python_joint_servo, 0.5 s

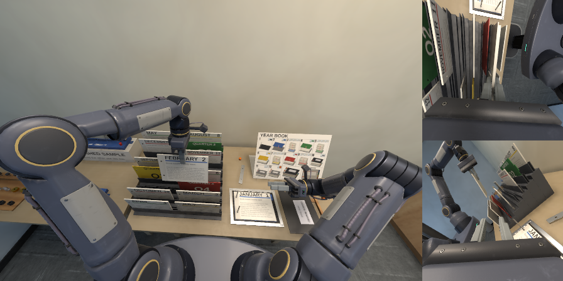R joints 35 48 -12 96 48 98 61, 383 -258 992, 3 100 -7, 76 -6 -64, 28. L joints -9 24 13 90 -18 88 -61, 406 138 1128, -25 1 -97, -97 0 25, 5. Torso joints 577. Base. Camera 55 3 1594, 71 4 -70, 5 -100 0
right.servo_j([0.618, 0.830, -0.209, 1.668, 0.837, 1.708, 1.072])
right.gripper.move(0.028)
left.servo_j([-0.156, 0.420, 0.230, 1.578, -0.316, 1.533, -1.070])
left.gripper.move(0.005)
torso.move(0.577)
base.move(0.000, 0.000, 0.000)

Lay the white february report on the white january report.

right.servo_j([0.576, 0.693, -0.094, 1.792, 0.886, 1.682, 0.847])
left.servo_j([-0.363, 0.656, 0.284, 1.395, -0.255, 1.577, -0.828])
left.gripper.move(0.000)
